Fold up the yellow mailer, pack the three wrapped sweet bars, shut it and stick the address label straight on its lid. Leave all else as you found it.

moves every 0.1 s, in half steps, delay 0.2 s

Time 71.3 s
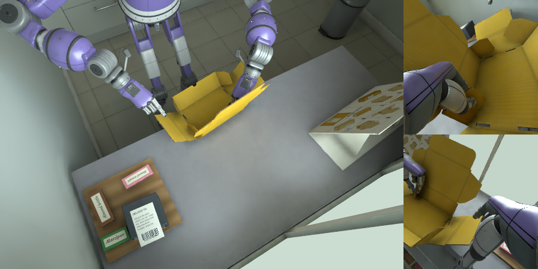C565 R456698366528596505569483430071t515488623i515604624m506543574r490540566e357643409 L534721386491599491542512590000t516454622i516443626m506455562r490457554e556674484

R472510480504538493500e488492513
R479506484503526495500
L499546510
R501504494
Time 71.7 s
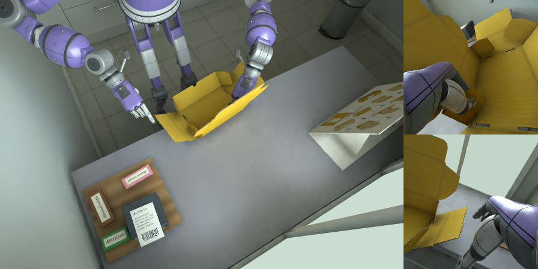C565 R449699363534594499546482413071t515488623i515604624m506543574r490540566e354641412 L534721386491599491542512590000t516454622i516443626m506455562r490457554e556674484

hold
hold
hold
R503504497
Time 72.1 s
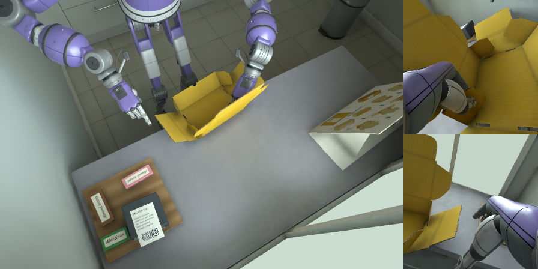C565 R448699362535594498541482411071t515488623i515604624m506543574r490540566e354641413 L534721386491599491542512590000t516454622i516443626m506455562r490457554e556673484

R505506497
hold
R503504497
hold
hold
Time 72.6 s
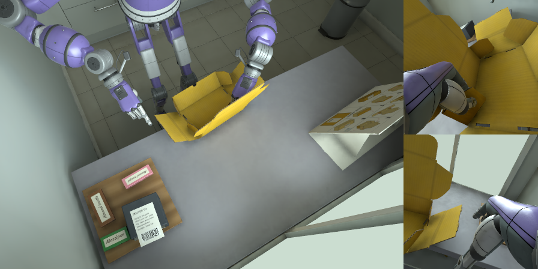C565 R448699362535594498541482411071t515488623i515604624m506543574r490540566e354642413 L534721386491599491542512590000t516454622i516443626m506455562r490457554e556673484

L500546516510498502500
L501548521510494502500
L502548523510492502500
L502548523510492502500
L502548523512492503500
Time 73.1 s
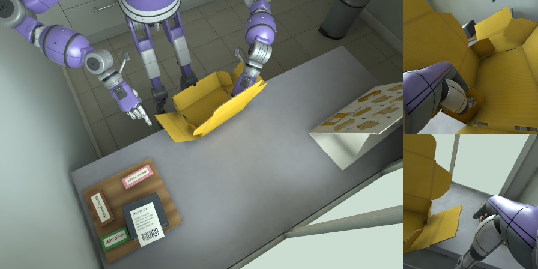C565 R448700362535594498541482411071t515488623i515604624m506543574r490540566e354641413 L533722387491599490540513591000t516454622i516443626m506455562r490457555e556674486

L502548523512492503500
L500546523509492504500
L501546521509492504500
hold
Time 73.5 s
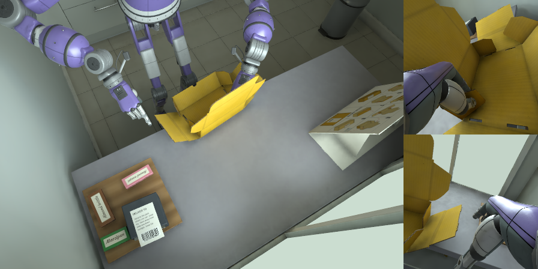C565 R448700362535594498541482411071t515488623i515604624m506543574r490540566e354641413 L533723390492599490535512593000t514455622i516444626m506454561r490457555e556675489

L503542513
hold
hold
R506536500502508492500 L501544513
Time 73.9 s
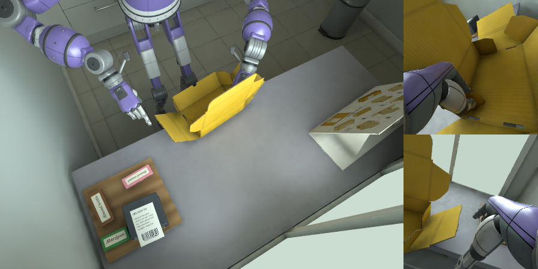C565 R448700362535594498541482411071t515488623i515604624m506543574r490540566e354641413 L533723391493599490533512594000t513455622i516444625m506454561r490457555e556675491

R511570505502514486500 L499546512
R519580513502514484500
R527568517500510484500
R539548526499504487500
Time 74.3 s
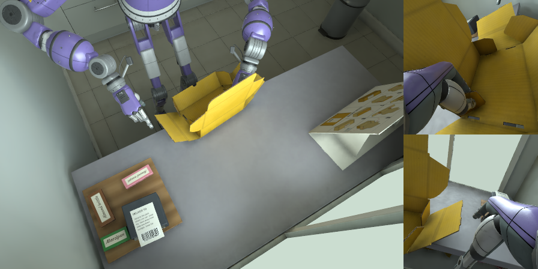C565 R450708363541591496535481408071t515488623i515604624m506543574r490540566e355649416 L533723391493599490533512594000t513455622i516444625m506454561r490457555e556675491

R549532533498498491500
R556518539496498493500
R555510541493502494500
R554506545491508496500
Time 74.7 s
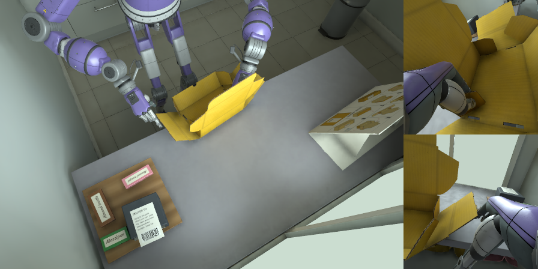C565 R458717369548587495531477408071t515488623i515604624m506543574r490540566e359665424 L533723391493599490533512594000t513455622i516444625m506454561r490457555e556675491

R549502542491514496500e547570566
R544496528495516497500i500502499e545556549
R542490515499514498500
R538486495504508499500
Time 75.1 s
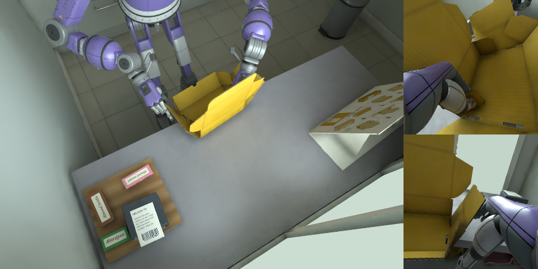C565 R468717377551585486524470408071t515488623i515604624m506543574r490540566e368679436 L533723391493599490533512594000t513455622i516444625m506454561r490457555e556675491

R536482482508504500500i500504499
R533482477508500500500i500505498
R532486479507498498500i501505498
R531490483502500499500
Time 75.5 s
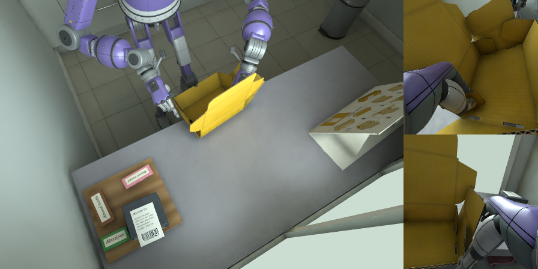C565 R475713377551585486518473406072t514487623i515605624m506543574r490540566e376685436 L533723391493599490533512594000t513455622i516444625m506454561r490457555e556675491

R529494485498502500500i500499501
R526498488496504501500t502502501
R523498490495504503500t503503501
R517500492
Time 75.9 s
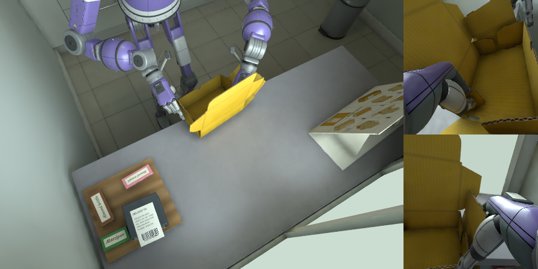C565 R481711374552585486518473405074t513486622i516607623m506543574r490540566e381687432 L533723391493599490533512594000t513455622i516444625m506454561r490457555e556675491

hold
Rt504503501m499501500
hold
Rt504504502
hold
Rt504504502
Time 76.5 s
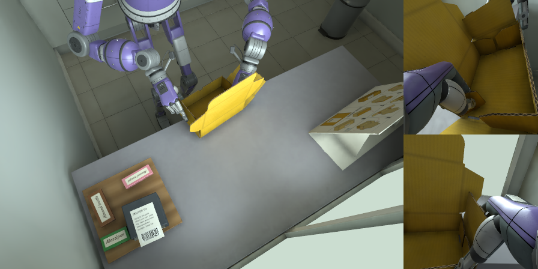C565 R483711373550585484517472406073t514486622i515606624m506544574r490540566e385689432 L533723391493599490533512594000t513455622i516444625m506454561r490457555e556675491

hold
Rt504504501m501499500
R508500500490494499500
R511494505479486501500
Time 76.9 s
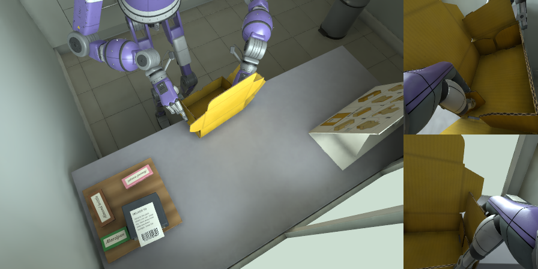C565 R483711373550585484517472406073t515487623i515606624m505544574r490540566e385689432 L533723391493599490533512594000t513455622i516444625m506454561r490457555e556675491

R514494508476478504500t503504502
R518494509478476507500
R521498505487472511500t502503501
R528502505497470514500t501503501
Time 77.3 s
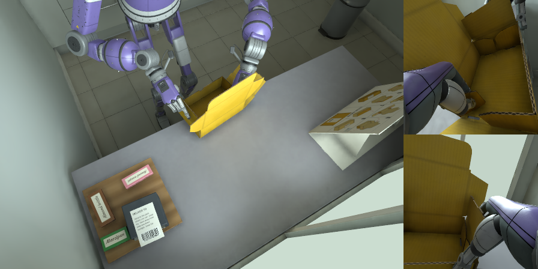C565 R484710374551583479526462411071t517489623i515606624m506543574r490540566e383688432 L533723391493599490533512594000t513455622i516444625m506454561r490457555e556675491

R529506501506470518500t501502501
R527510501512474524500t500502501i503500501
R523514500515480529500i504499501e524466424
R521516499517486531500t500501500
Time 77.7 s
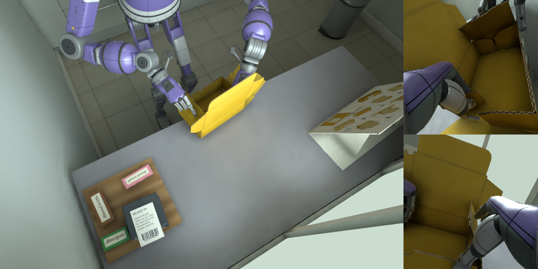C565 R488710375547587485546461420070t516489623i513606623m506543574r490540566e382683422 L533723391493599490533512594000t513455622i516444625m506454561r490457555e556675491

R516518496516490533500
R516520496516494535500i502500500
R514522495515498537500
R510522494513504538500
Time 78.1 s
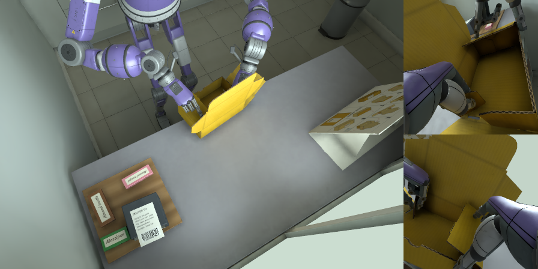C565 R491712376529596498560480423070t516489623i516605624m506543574r490540566e388678409 L533723391493599490533512594000t513455622i516444625m506454561r490457555e556675491

R505522495511510538500
R503524497509516537500i501503499
R499522496505512536500t501502501i500503499
R495518495501504537500i499503499
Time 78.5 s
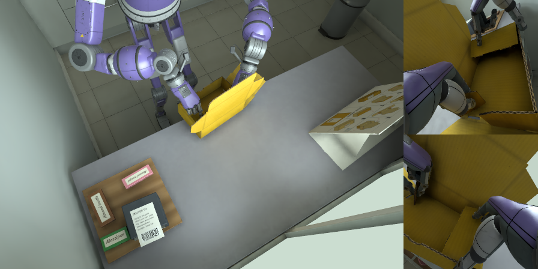C565 R492715376506600505561501421071t515487623i517603625m506543574r490540566e400677403 L533723391492599490533512594000t513455622i516444625m506454561r490457555e556675491

R492514492500498539500i498502499
R490514491500498539500
R492512492501498529500i497499500
R495508495t499502500
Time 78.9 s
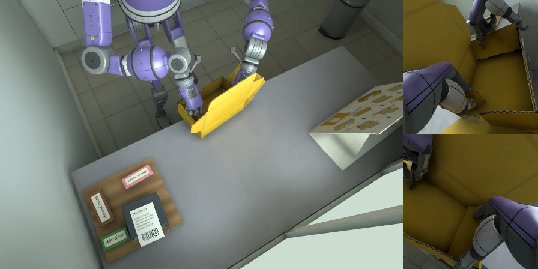C565 R490717375482598506556515418073t516488623i518608623m506543574r490540566e411676400 L533723391492599490533512594000t513455622i516444625m506454561r490457555e556675491

Ri496498500
Rt498501500i496497501
hold
hold
